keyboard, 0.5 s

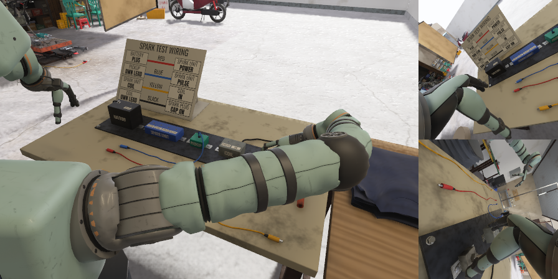R 223 497 626, -11 92 38, -98 -16 9, 81, tips 13 -11 103, 18 89 104, 3 90 105. L -394 352 639, -1 100 0, -3 0 -100, 81, tips 13 10 103, 18 -89 104, 3 -90 105. Base. Camera 572, 1 57 82, 100 -1 0

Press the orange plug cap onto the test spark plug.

R> d35 r33 s81 k28 e8 l1
